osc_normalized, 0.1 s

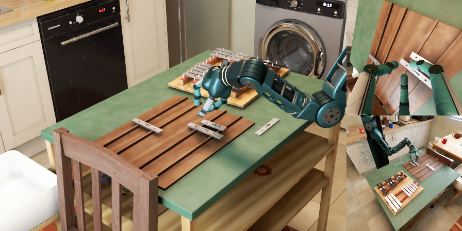R 319 445 89, 46 23 -86, -79 -33 -51, 30, tips 0 -23 153, 20 12 153, -21 12 153. Base. Camera -891 1003 802, 82 -31 -48, -38 -92 -5

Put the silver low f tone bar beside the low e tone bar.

[-0.037, 0.016, -0.050, -0.041, 0.048, 0.010, 0.59, 0.000, 0.000, 0.000, 0.000, 0.000, 0.000, 0.000, 0.000, 0.000, 0.000, 0.000, 0.000]
